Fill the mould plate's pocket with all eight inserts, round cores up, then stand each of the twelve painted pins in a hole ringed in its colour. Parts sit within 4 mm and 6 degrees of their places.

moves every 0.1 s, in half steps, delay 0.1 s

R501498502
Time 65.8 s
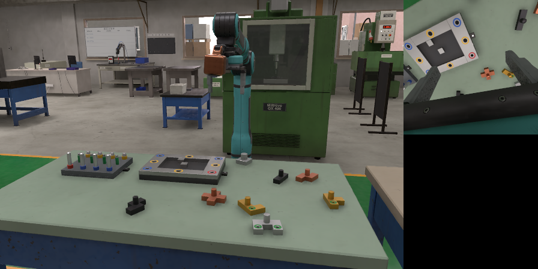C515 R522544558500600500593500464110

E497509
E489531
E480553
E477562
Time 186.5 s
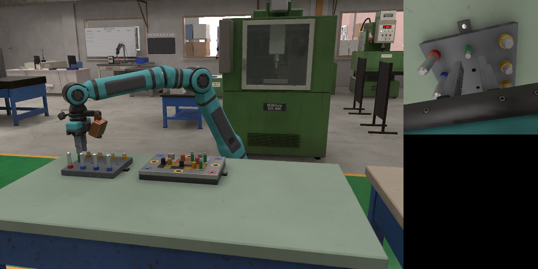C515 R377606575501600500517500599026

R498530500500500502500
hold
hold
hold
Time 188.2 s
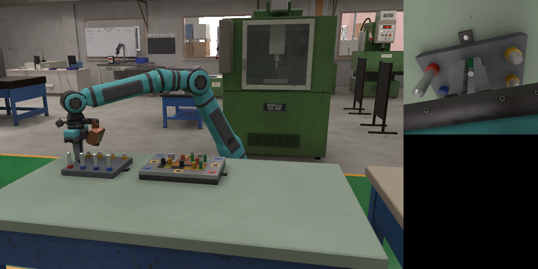C515 R375612575501600500517500599011

R506462499
R520440497
R539428491500502500500
R574436481500510500500
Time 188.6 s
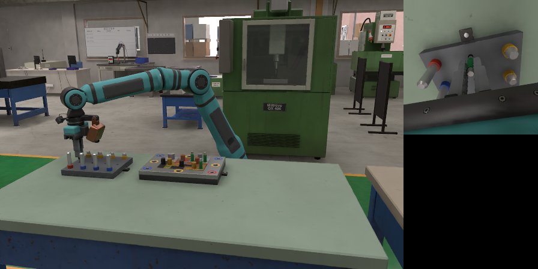C515 R376608575500600500517500599011

R603454474500520500500
R622472469500532500500
R630480467500540500500
R630486466500546500500
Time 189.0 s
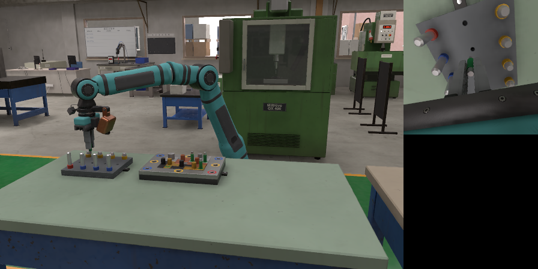C515 R391599571500600500527500596011

R630488465500550500500
R629492466499552498500
R630494468499552498500
R631496467499552498500
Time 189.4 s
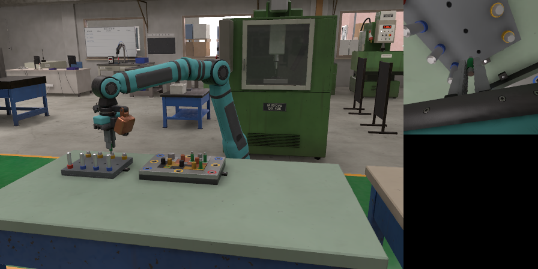C515 R414597564500600501554500584011

R630496467500552500500
R630498465499552501500
R629500466497552500500
R630504467498552499500
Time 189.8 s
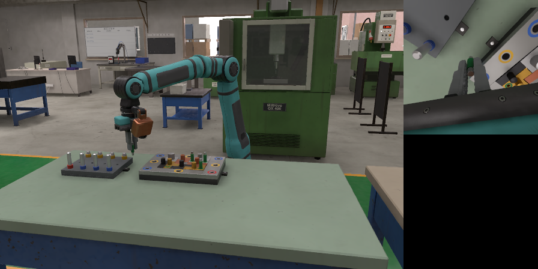C515 R436597558500600501577500563011

R626506468498552499500
R614510471500548500500
R596512475498540499500
R569514482499530497500
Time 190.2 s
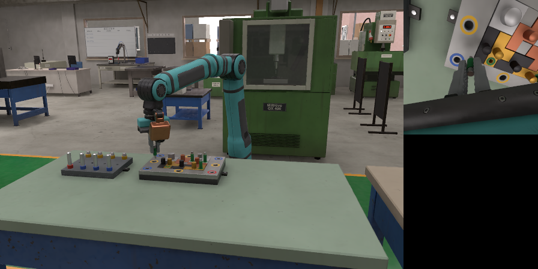C515 R458599552499600500593500536011

R545514489499520497500
R524510496
R510504500500504500500
hold
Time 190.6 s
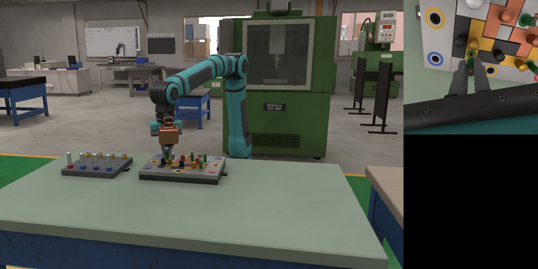C515 R468602550500600500597500522011

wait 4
R500498502
hold
hold
hold
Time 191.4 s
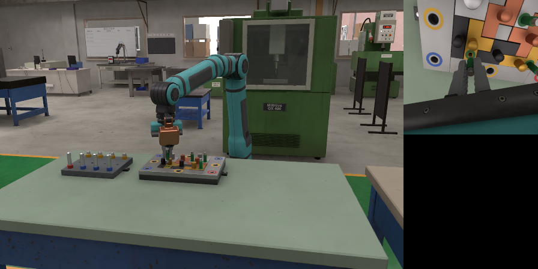C515 R468602550500600500598500522011

R500502500
R500508500
R500514500
R502514502
R502512502
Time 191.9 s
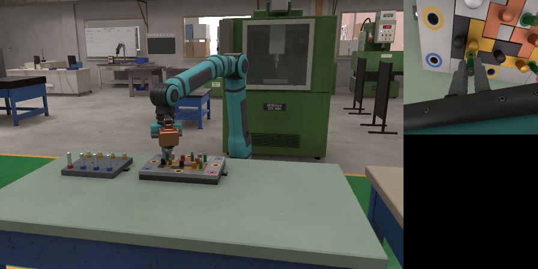C515 R467603550500600500598500522011

R502512502
R502512500
R502514500
R502512500
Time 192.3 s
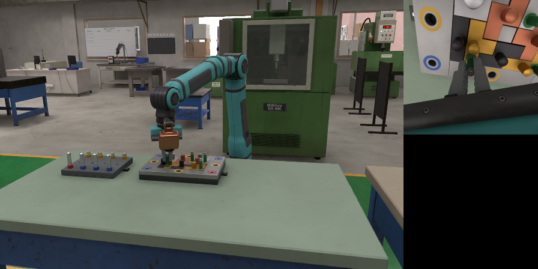C515 R467606550500600500598500522011

R502508502
R502504502
R502502502
hold
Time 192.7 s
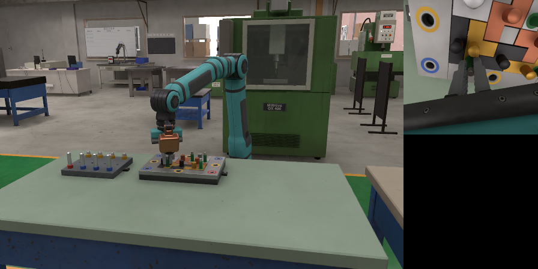C515 R467608550500600500598500522011

hold
hold
R502498500500500500525
hold
hold
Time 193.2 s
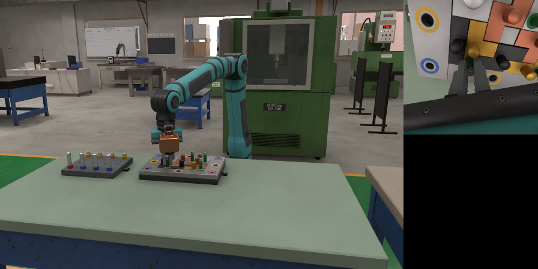C515 R467609550500600500598500522019

hold
R500490502
R500474502
R495454505
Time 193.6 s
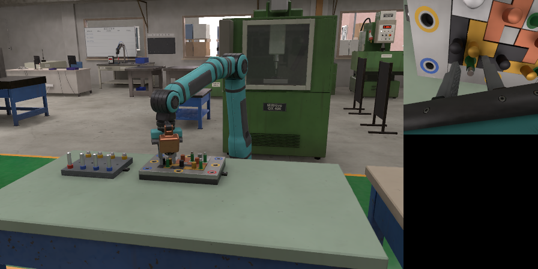C515 R467608550500600500598500522036

R487436511
R465440529
R436458549500498500500
R411482566
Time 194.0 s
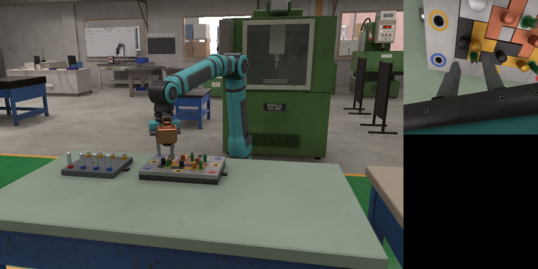C515 R465599551500600500598500522036

R399496573500496500500
R396502574500496500500
R396506574500494502500
R397510576
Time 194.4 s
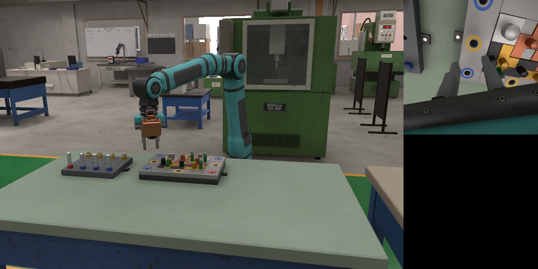C515 R448598563501600500597499524036

R398516575501494502500
R400522573
R403532569502496501500
R419544558500496500500
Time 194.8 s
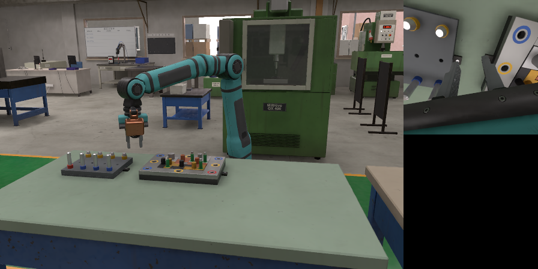C515 R430601576500600500596500527036

R447558541
R475560522
R493550508501500502500
R499532502
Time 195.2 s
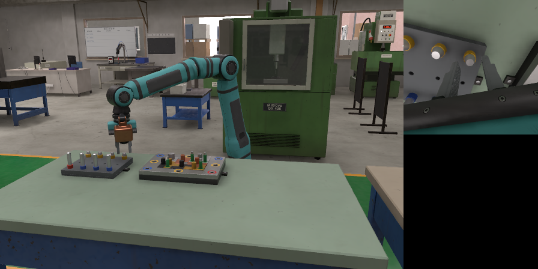C515 R419610584501600500596499529036

R502514501
hold
hold
hold
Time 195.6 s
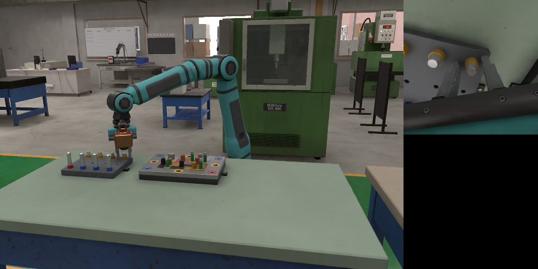C515 R418614584500600500596500528036

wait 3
R504496501
hold
hold
R504498501500500500482
R506496502
R506482502
R506462500
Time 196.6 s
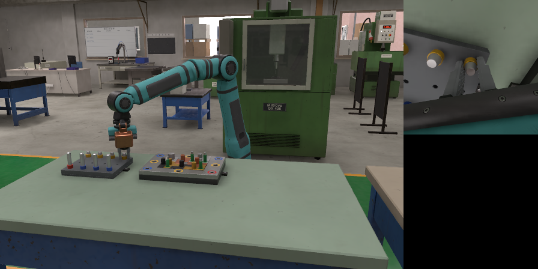C515 R419614584500600500596500528021

R518436495
R536420490
R566416482
R591424475
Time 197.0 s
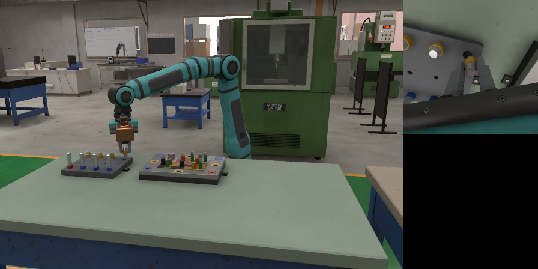C515 R421606583500600500596500528021

R610440468
R617452464
R622466463
R624472462
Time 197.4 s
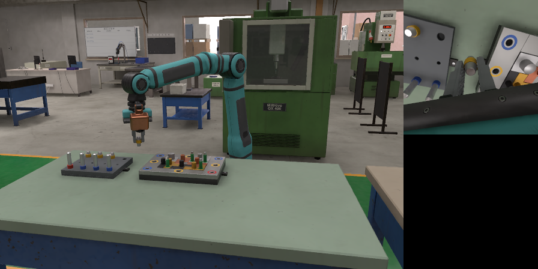C515 R438595578500600500596500528021

R624478462
R626482462
R626488462
R627492460
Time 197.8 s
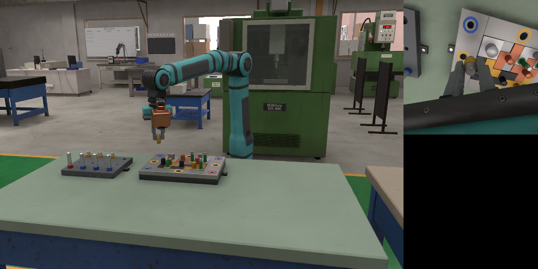C515 R459591571500600501596500528021

R627498460
R627502460
R626508462
R624514462
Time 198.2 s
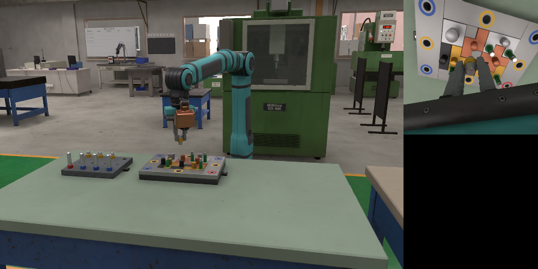C515 R481591564499600501596500528021

R622524463
R617532464
R596542470
R573548478
